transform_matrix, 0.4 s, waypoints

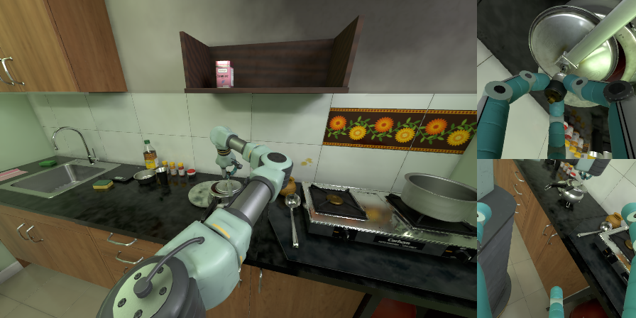R 330 -105 404, -12 94 -32, 99 8 -13, 142, tips 0 -82 147, 71 41 147, -71 41 147. L 399 715 229, 24 27 -93, -67 -65 -36, 18, tips 0 17 145, 15 -8 145, -15 -8 145. Camera 74 80 618, 48 78 -40, 85 -52 0
right matrix: 0.092 0.988 -0.122 0.330 0.335 0.085 0.938 -0.105 0.938 -0.127 -0.323 0.404; gripper: 0.142; thumb: 0.000 -0.082 0.147; index: 0.071 0.041 0.147; middle: -0.071 0.041 0.147
left matrix: 0.705 -0.666 0.243 0.399 -0.709 -0.651 0.273 0.715 -0.024 -0.365 -0.931 0.229; gripper: 0.018; thumb: 0.000 0.017 0.145; index: 0.015 -0.008 0.145; middle: -0.015 -0.008 0.145

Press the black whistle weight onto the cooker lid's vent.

right matrix: 0.092 0.988 -0.122 0.331 0.334 0.085 0.939 -0.106 0.938 -0.127 -0.323 0.403
left matrix: 0.706 -0.666 0.243 0.399 -0.708 -0.651 0.273 0.715 -0.024 -0.364 -0.931 0.228; gripper: 0.003; thumb: 0.000 -0.002 0.135; index: -0.011 0.006 0.127; middle: 0.010 0.006 0.128
